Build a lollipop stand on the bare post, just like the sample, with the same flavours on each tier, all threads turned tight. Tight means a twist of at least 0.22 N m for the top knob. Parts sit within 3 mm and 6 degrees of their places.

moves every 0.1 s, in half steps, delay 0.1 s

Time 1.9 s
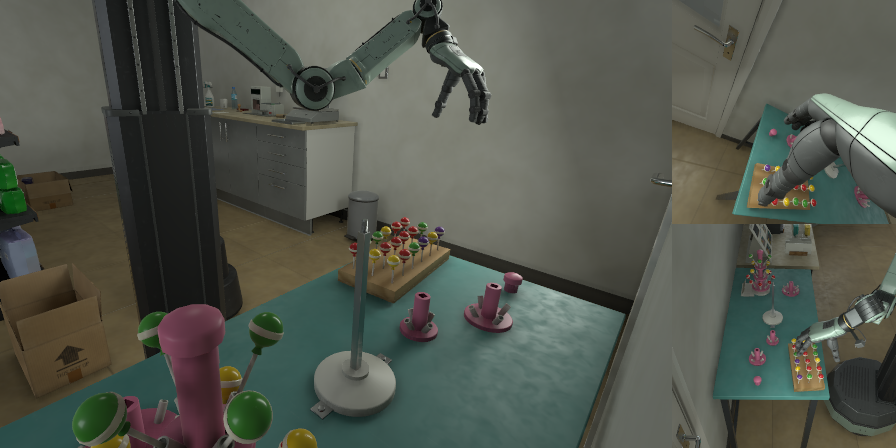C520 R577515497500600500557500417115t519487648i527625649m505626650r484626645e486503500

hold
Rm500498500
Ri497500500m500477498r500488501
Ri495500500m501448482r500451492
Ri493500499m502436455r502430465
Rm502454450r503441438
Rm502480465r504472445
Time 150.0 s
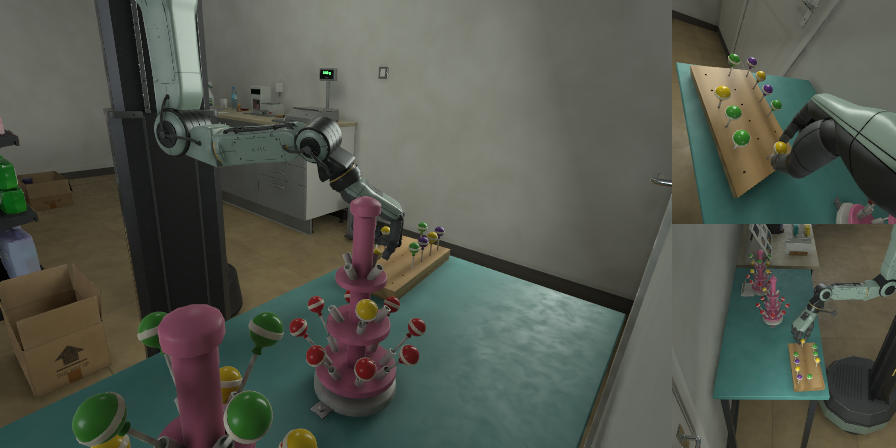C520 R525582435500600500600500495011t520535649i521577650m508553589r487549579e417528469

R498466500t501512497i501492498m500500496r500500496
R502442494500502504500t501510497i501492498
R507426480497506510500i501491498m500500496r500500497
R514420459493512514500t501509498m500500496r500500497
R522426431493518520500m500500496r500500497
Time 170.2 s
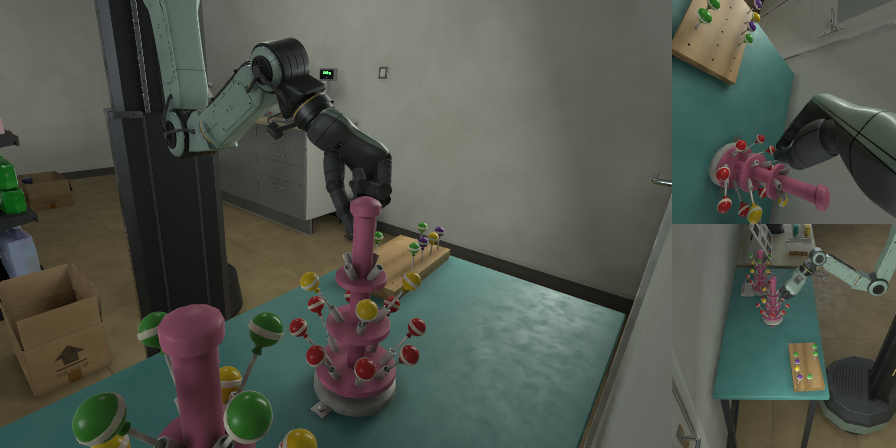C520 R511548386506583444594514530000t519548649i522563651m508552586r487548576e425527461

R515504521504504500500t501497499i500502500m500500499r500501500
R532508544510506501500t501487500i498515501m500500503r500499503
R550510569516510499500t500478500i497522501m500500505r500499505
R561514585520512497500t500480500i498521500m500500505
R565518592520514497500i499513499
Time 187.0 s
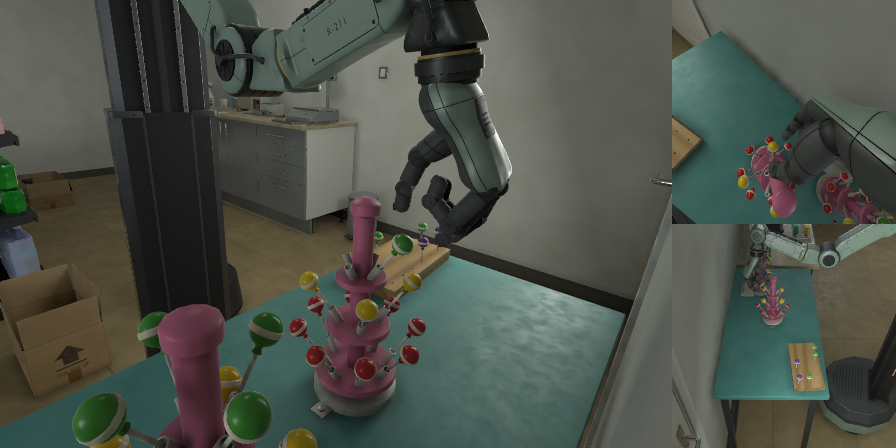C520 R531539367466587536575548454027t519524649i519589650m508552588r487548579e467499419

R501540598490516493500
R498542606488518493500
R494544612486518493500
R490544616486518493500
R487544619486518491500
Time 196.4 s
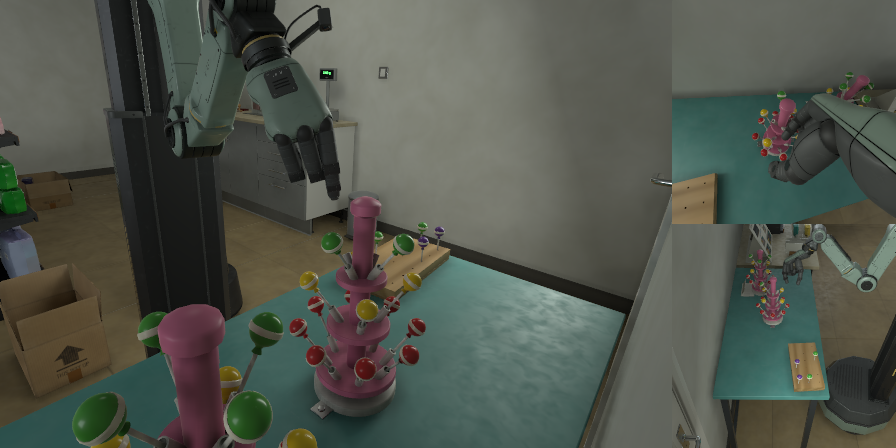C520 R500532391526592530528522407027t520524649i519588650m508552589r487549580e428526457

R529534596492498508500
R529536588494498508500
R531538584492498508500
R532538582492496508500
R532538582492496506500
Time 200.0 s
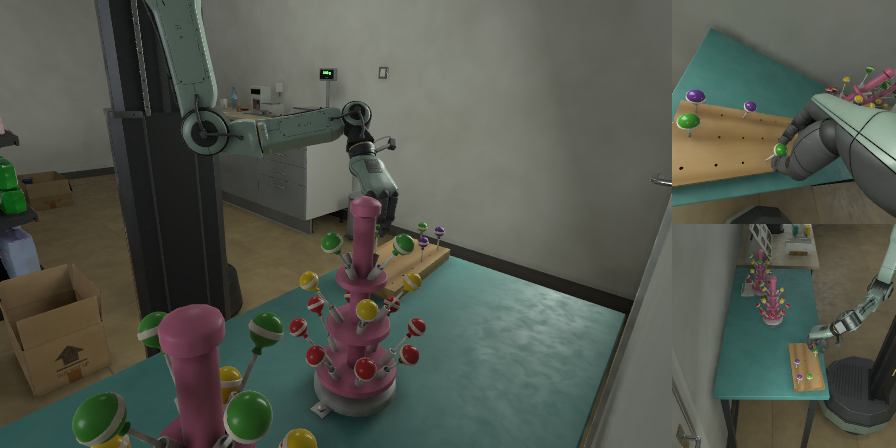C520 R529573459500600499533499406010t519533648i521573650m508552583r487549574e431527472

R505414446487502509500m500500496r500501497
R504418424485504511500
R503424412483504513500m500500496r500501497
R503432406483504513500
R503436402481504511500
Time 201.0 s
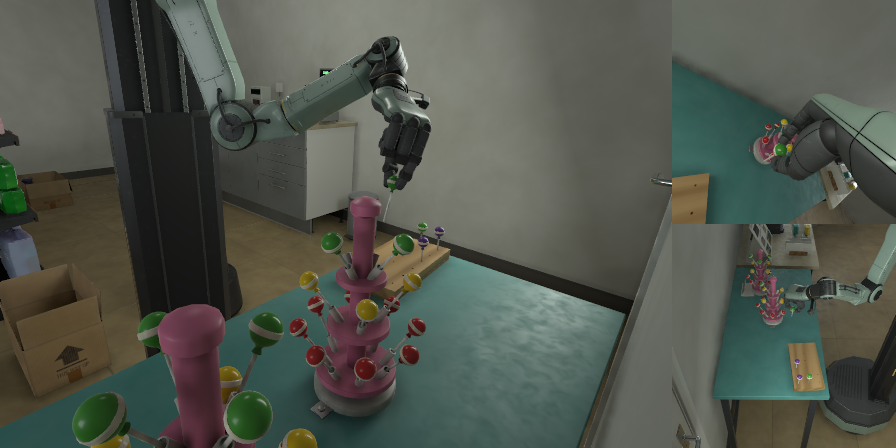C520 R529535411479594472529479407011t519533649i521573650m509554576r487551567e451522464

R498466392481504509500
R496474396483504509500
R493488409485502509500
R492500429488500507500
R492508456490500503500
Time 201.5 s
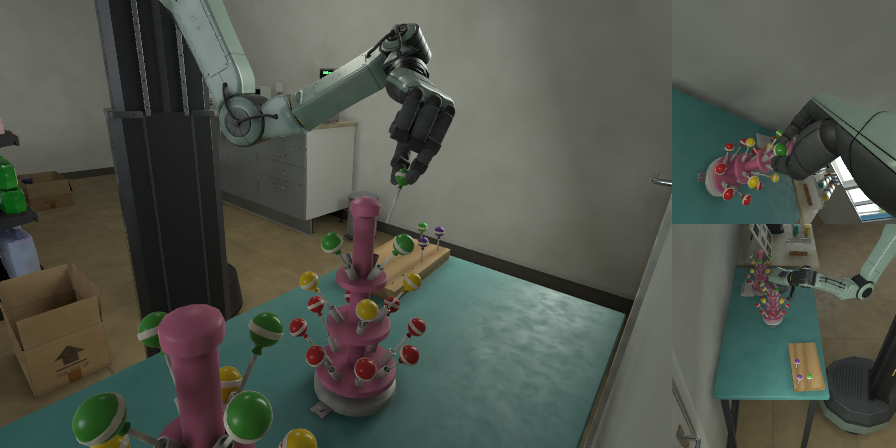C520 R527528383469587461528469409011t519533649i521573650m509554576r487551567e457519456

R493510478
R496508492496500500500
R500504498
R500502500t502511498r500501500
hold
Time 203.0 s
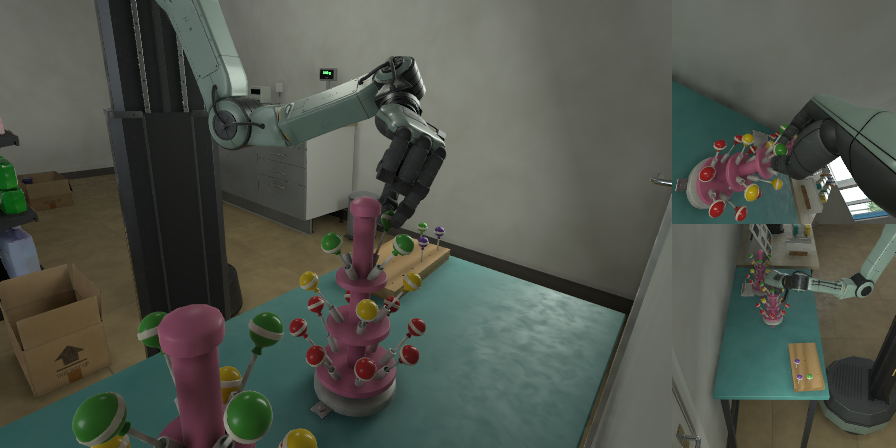C520 R522540373466585460527468409011t520533649i521573650m509554576r487552567e452520455

R498502498502496502500t502509498i501492498
R498502498502494504500t500503499i500497499
Rt500499500i500501500
hold
Rt500499500i500501500
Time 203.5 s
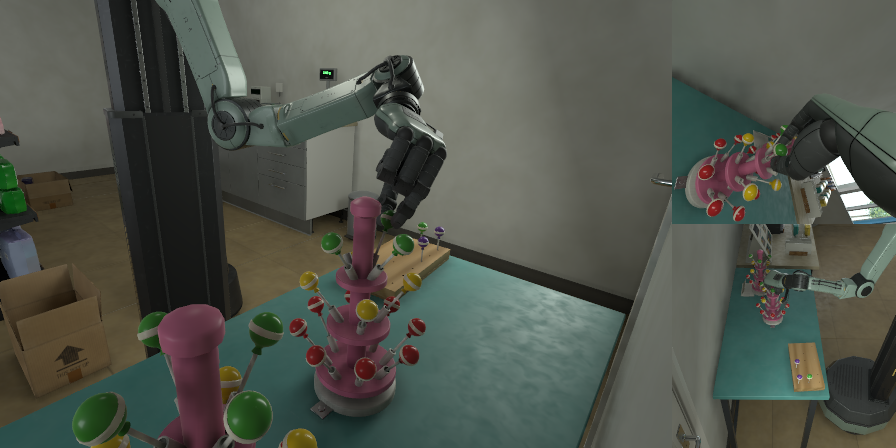C520 R522540373466585460530470410013t520532649i521574651m509554576r487552567e451521455

Rt500499500i500501500
Rt500497500i500503500
R502494502t500494500i499508500m500499503r500499503
R509474513t500492500i498511500m500499504r500499506
R520456529502500498500t500493500i498510500m500498509r500499506
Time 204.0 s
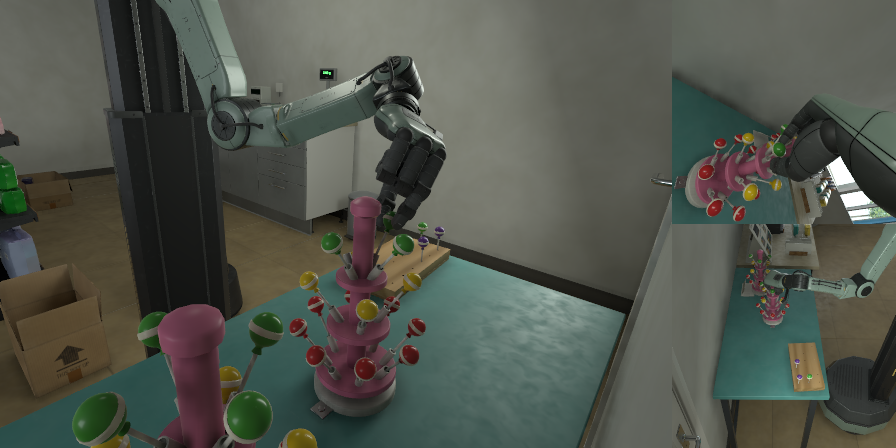C520 R522539373466585460530470410020t519527649i521580651m509554578r487551569e452520455

R533458560506500494500t500497499i499506499m499499509r500499507
R541470588510500493500m499500507r500499506
R542492604513502491500t500501500m500500503r500498505
R542512612513502491500m500500503
R540524612513502491500
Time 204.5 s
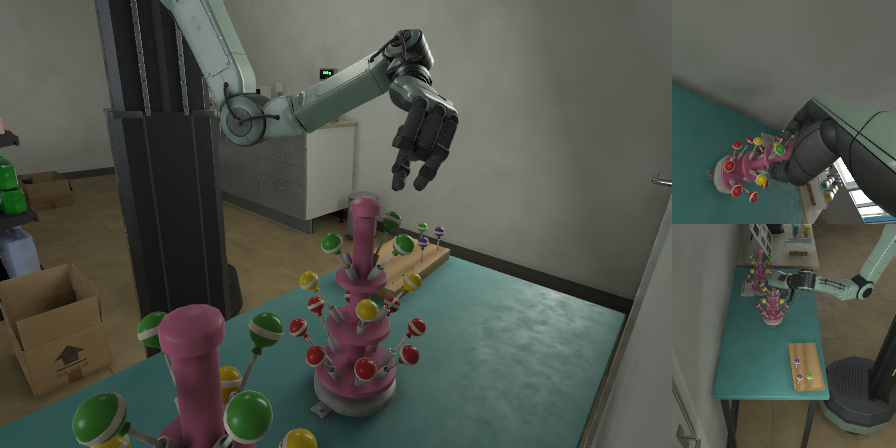C520 R532532395472590466528474407027t519523649i520588650m508552588r487549579e458519461

R538530610515502489500r500500501
R536534608515500489500
R536540608515500491500
R534544608515502491500
R534546608515502489500
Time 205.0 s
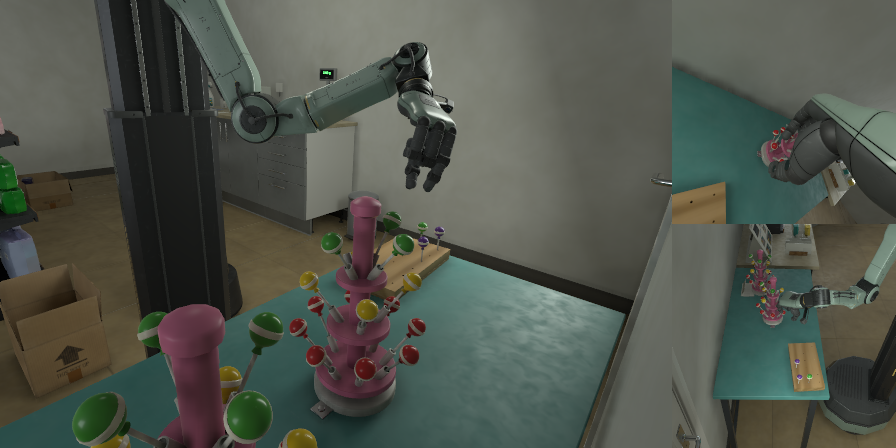C520 R543541426481596477525482405027t519524649i520588650m508552589r487549580e461518470

R532548606513502489500
R532550606513502491500
R532554604515500491500
R531556602515500489500
R529560598515502489500
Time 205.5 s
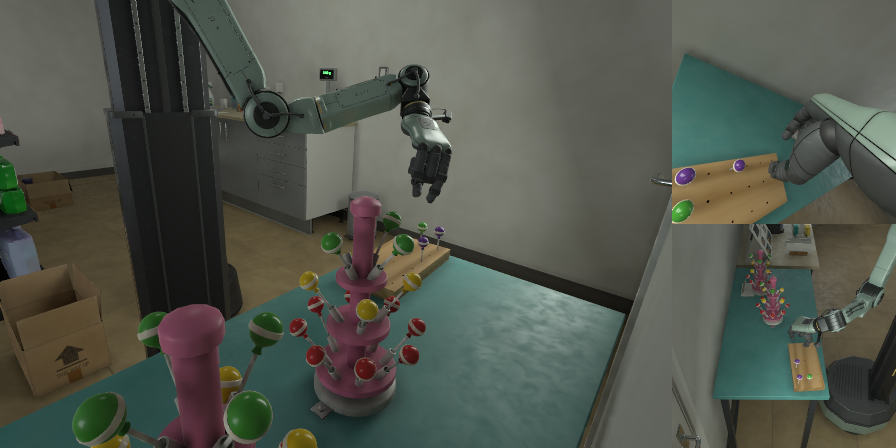C520 R553556456490599489522491403027t519524649i520588650m508552589r487549580e464516478

R527562590515502489500
R522558573513500491500
R515552553508500492500
R508538530506500494500
R503524512504500496500
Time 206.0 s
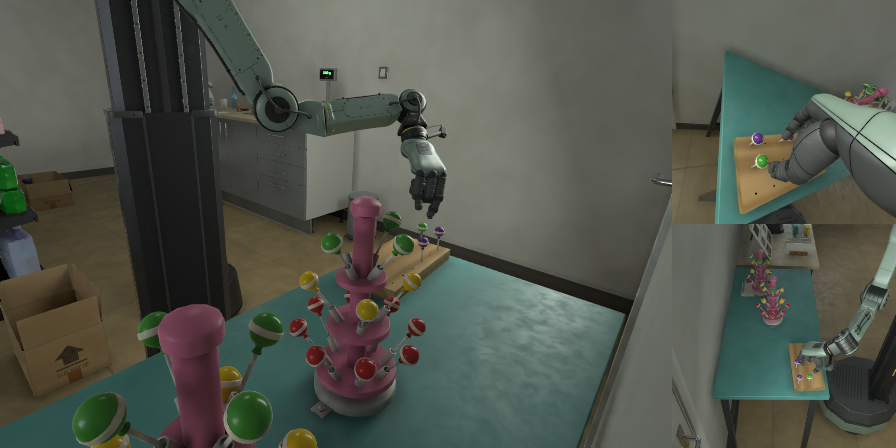C520 R559571477498600498521498402027t519524649i520588650m508552589r487549580e466514484

R500514504
R500506500502500498500
hold
hold
hold
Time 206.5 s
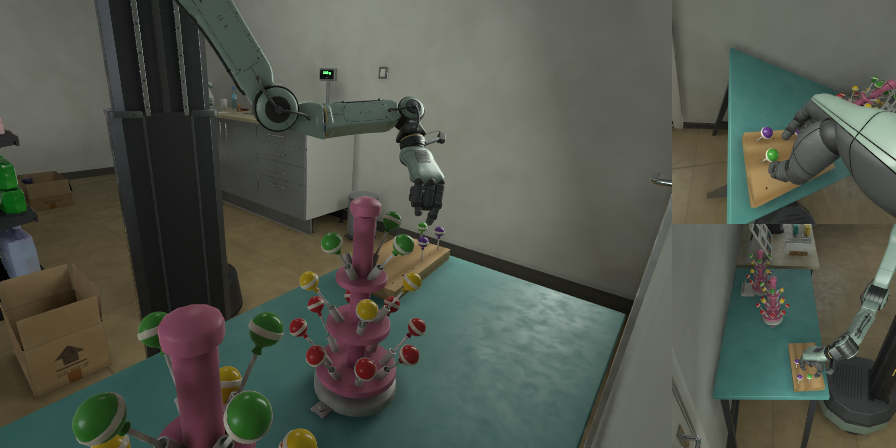C520 R559574478500600500521500402027t519524649i520588650m508552589r487549580e466514484

R500514500t500504500i500498500
R502530502t500505500i500496500
R502532502t500505500
R500526500t500505500i500496500
R500516500t500504500i500496500
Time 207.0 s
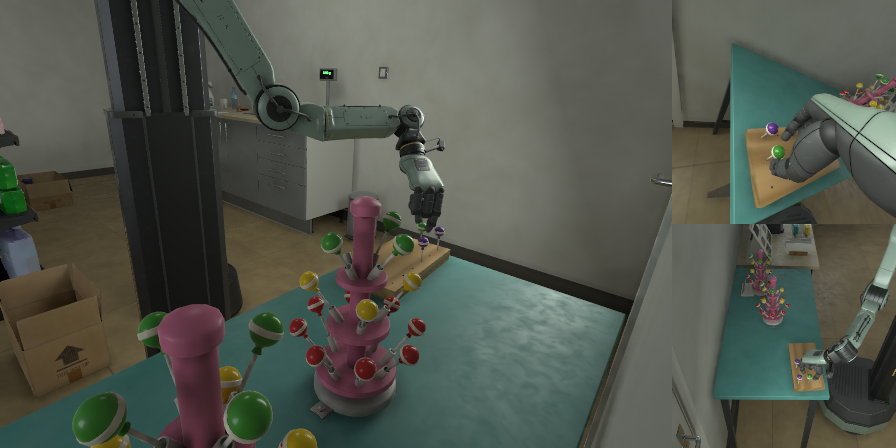C520 R559581478500600500521500402020t520530649i520585650m508552589r487549580e467514484

Rt500504500i500496500
Rt500504500i500496500
Rt500505500i501496500
Rt500505500i501496500
Rt500504500i501496500
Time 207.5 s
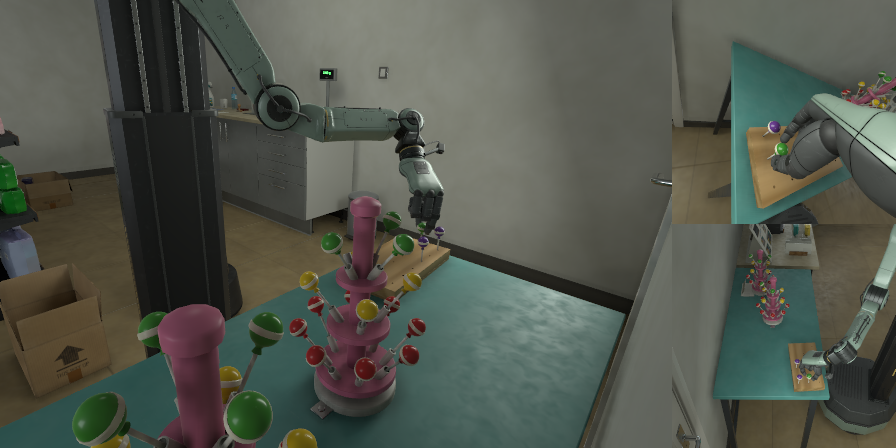C520 R559581478500600500521500402010t520536649i521579650m508552589r487549580e467514484

Rt500502500i500496500
Rt500502499i500499500
Rt500506498i500496499m500500498r500500498
R500496500t501510497i501492498m500500496r500500496
R500472500
R498444496500500498500i501491498m500500496r500500496
R485424481498504494500t500510498m500500496r500500497
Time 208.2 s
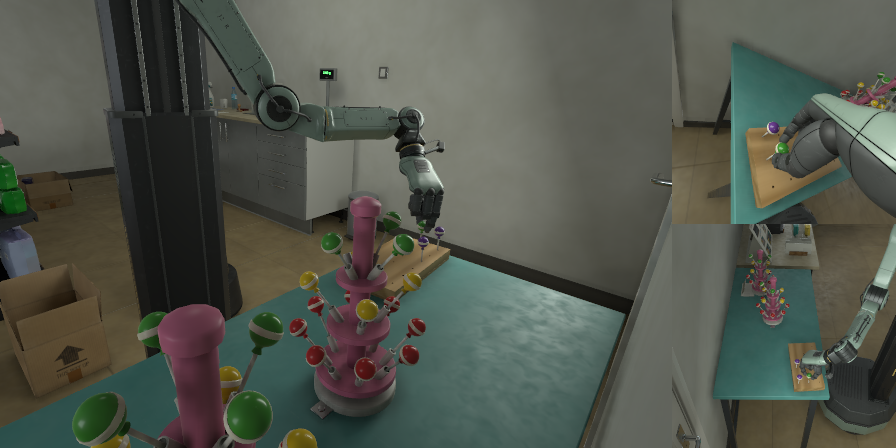C520 R560577478500600500521500402007t520538648i521578650m508552586r487549576e466514483

R470416462494508492500m500500496r500500497
R453422439493512490500i501491497m500500496r500500497
R442432421493514488500i501490497m500500496r500501497
R437440410491514485500
R435446408491514487500t501510497m500500497r500501497
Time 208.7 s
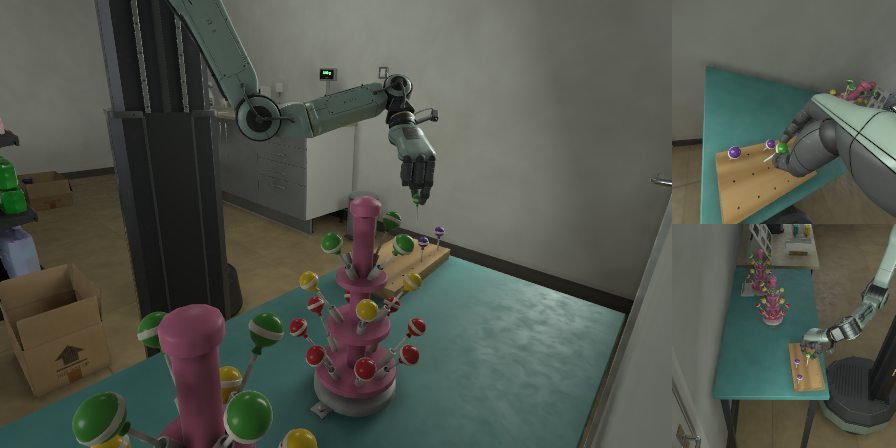C520 R549556463511599494511493401007t519538649i521577650m508552579r487549571e451522477

R433452406491516487500
R433454404491516487500t502510497m500501498r500501498
R433458404489514487500
R431460404489514485500m500501499r499502499
R431462402489516485500
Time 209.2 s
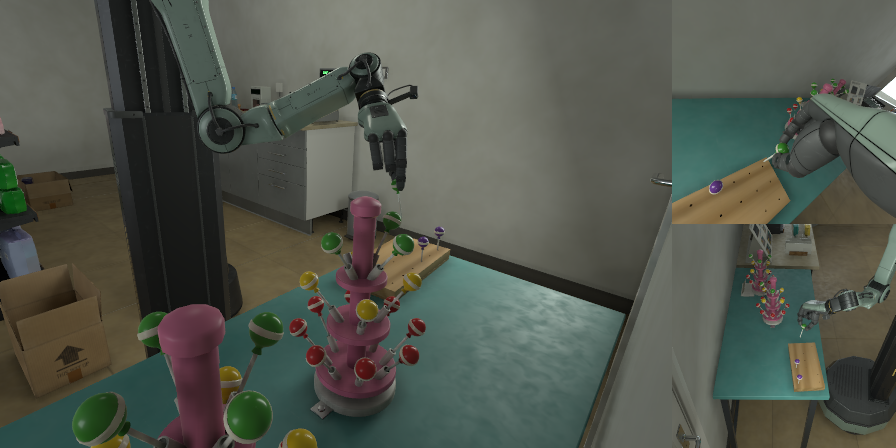C520 R531542437523596484497485401008t520538649i521577650m508553577r487551568e433526470

R433464402491516485500
R433466400491516487500
R433468398489516487500
R433472398489516485500
R433474398489514485500
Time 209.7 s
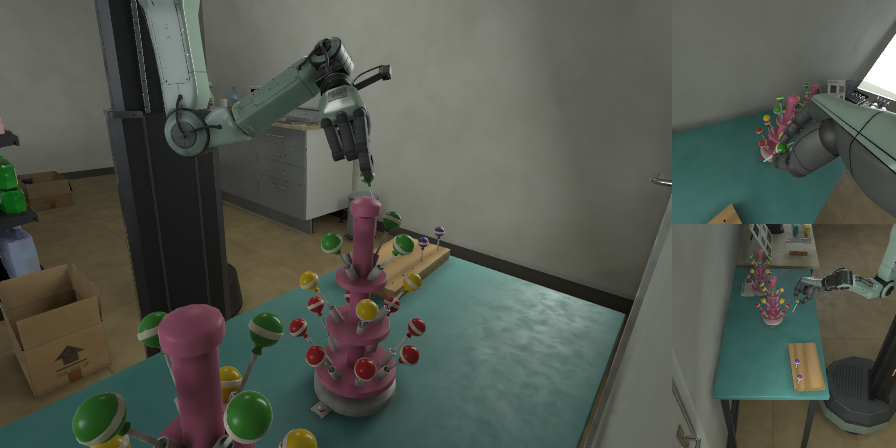C520 R512532409532591473480479404008t520538649i521577650m508554576r486552568e419528469

R437478398489514485500
R441484401489516485500
R453494411491514489500
R466504428492510492500
R483510453492508494500
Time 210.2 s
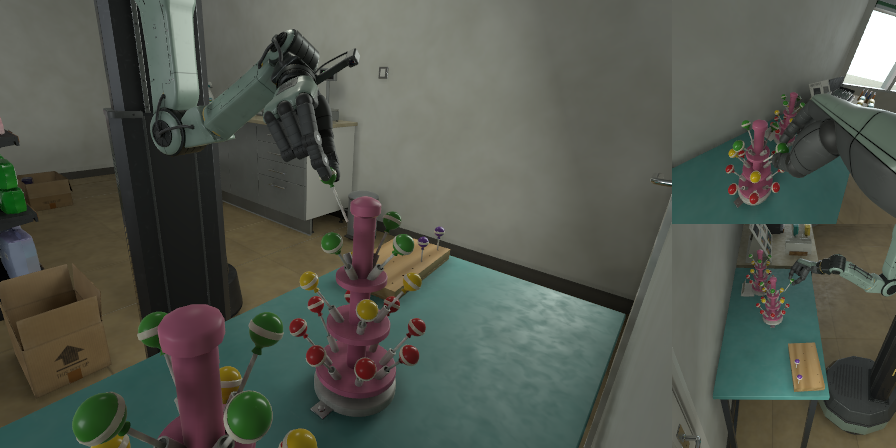C520 R497528382539584463467476409008t520538649i521577650m508554576r486552568e415528471

R495512474494506496500
R501510488
hold
hold
hold
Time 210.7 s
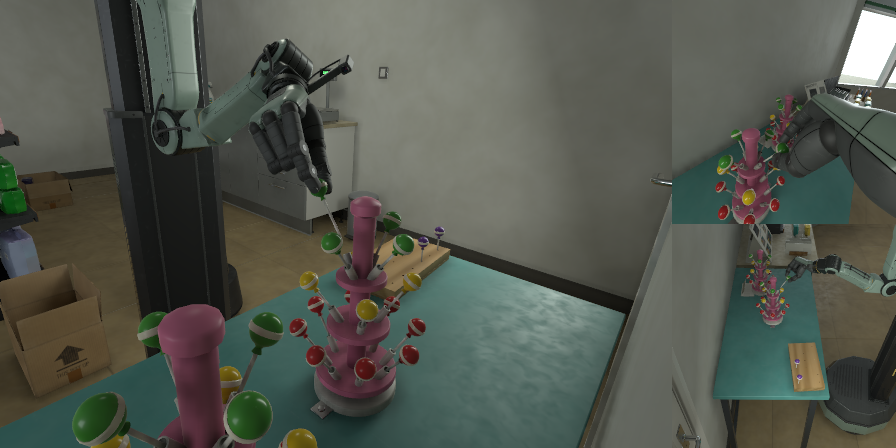C520 R496530377540582459463474411008t520538649i521577650m508554576r486552568e414528471

R512516497498504506500
R522530493495508512500
R523532489
R519530487t500509498
R513526489
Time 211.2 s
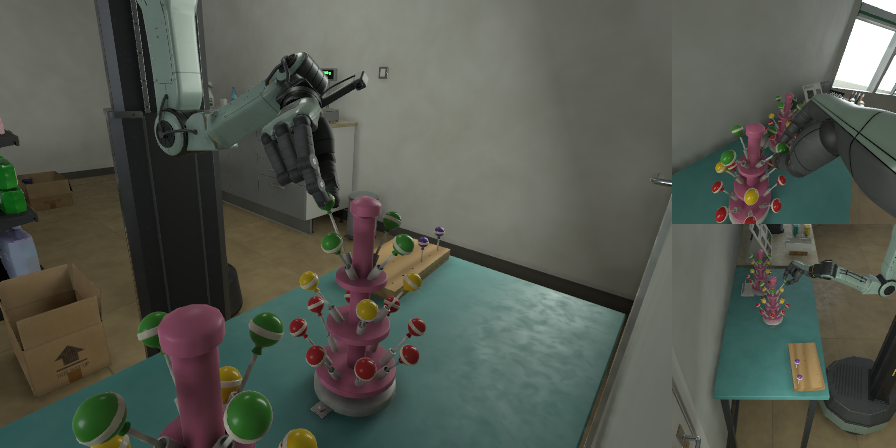C520 R500536375534583456461470413008t520538648i521577650m508554576r486552568e418528469

R509520490
R504512494500500500500
hold
hold
R500502498502502500500t501507498i501493498
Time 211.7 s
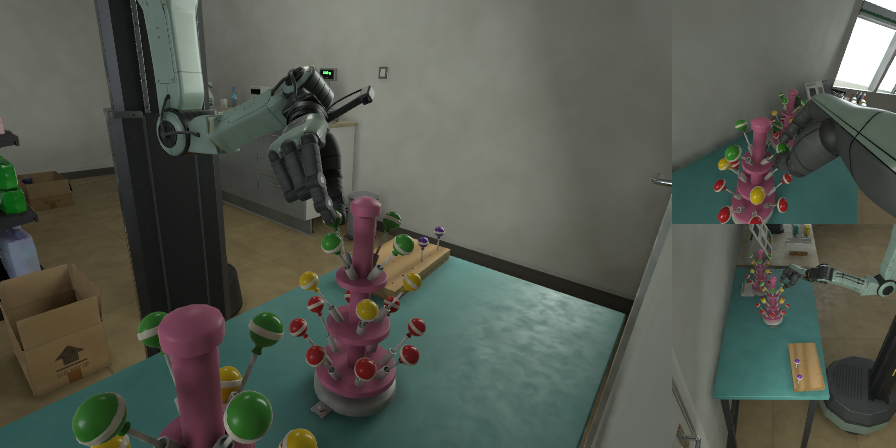C520 R502540373535583456461470413008t519538649i521577650m508554576r486552568e419528468

R500504498504506498500t500502499i500498499
Rt500499500i500501500
R502502500
Rt500499500i500501500
Rt500499500i500501500
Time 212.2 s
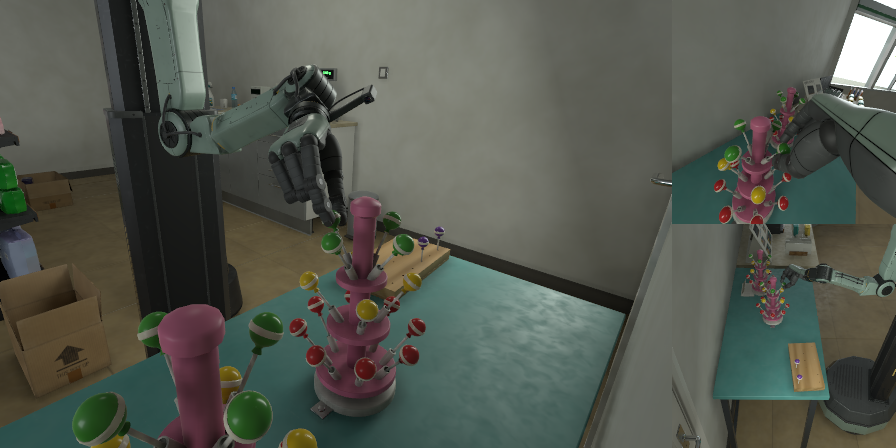C520 R502540373534583457459472413010t519537649i521579650m508554576r486552568e420528467

Rt500497500i499503500
R498496502t500492500i499507500m500499504r500498503
R491478512t500489500i499510500m500499508r501497507
R483456523t501488500i500511500m500498509r501497508
R472436535498498500500t501488500i500511500m500500507r500499507
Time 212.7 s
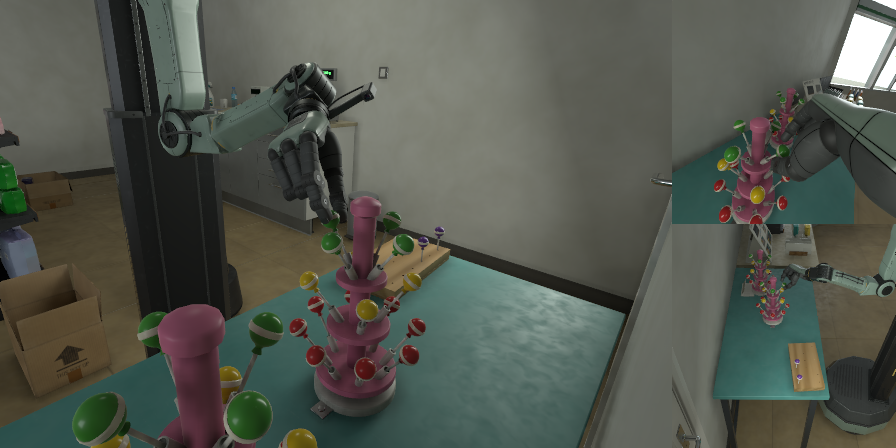C520 R500536375534583457459472413023t519527649i519587650m508552582r486549573e419528468

R466426540498496502500t501490500i500508500m500500505r500500505
R468432538t500494500m500501504
R474446531500498502500i500501500r500500502
R483462519
R491478512i500499500
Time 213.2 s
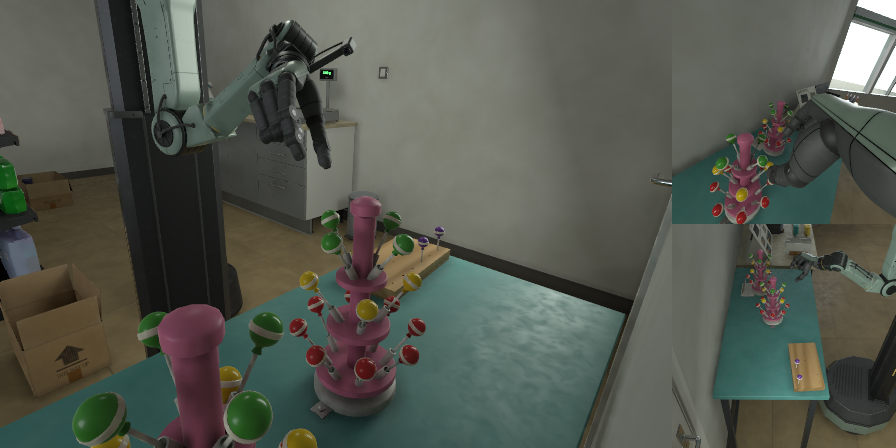C520 R492519385534583456461470413039t519516649i520597650m508553589r486549579e415528470

R496490504
R498496500
hold
hold
hold
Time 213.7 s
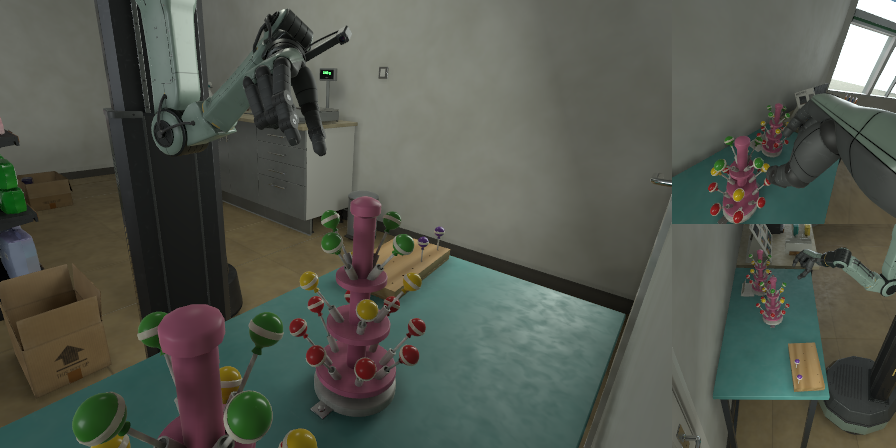C520 R491517385534583457461470413039t519516649i520596650m508553589r486549579e416528470

hold
hold
hold
hold
hold
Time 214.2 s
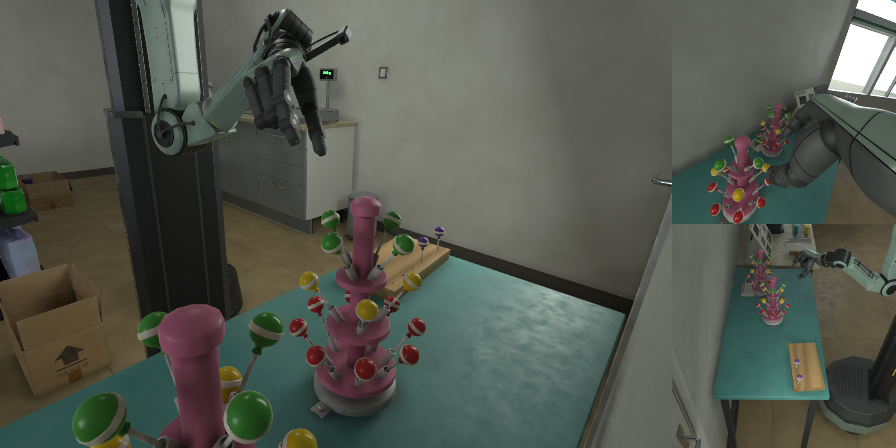C520 R491517385534583457461470413039t519516649i520596650m508553589r486549579e416528470

done
